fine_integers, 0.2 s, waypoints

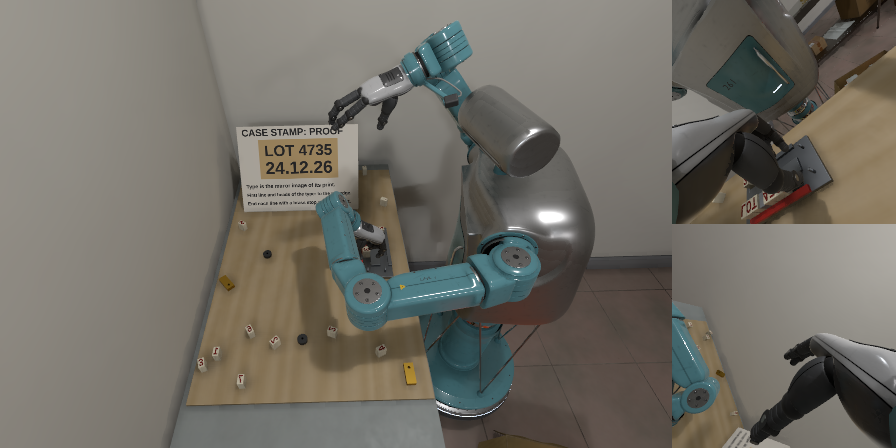R 444 66 523, 44 -12 -89, 76 58 30, 96, tips 15 -12 123, 21 106 124, 4 106 125. L 398 74 101, 1 -2 -100, 95 31 1, 21, tips 15 -22 125, 16 -72 125, 6 -43 74. Base. Camera 356 746 925, 14 -68 -72, -98 -19 -1
44422,6640,52255,12604,23629,1413,9600,1503,-1203,12307,2121,10565,12424,404,10633,12532,39799,7407,10103,18295,25270,-148,2108,1518,-2159,12453,1555,-7217,12540,624,-4317,7426,0,0,0

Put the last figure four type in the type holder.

44410,6599,52280,12609,23623,1404,9600,1500,-1198,12309,2123,10560,12426,403,10630,12534,38079,13738,10156,17229,26155,-76,2124,1532,-2145,12455,1552,-7201,12537,622,-4327,7448,0,-2,-1
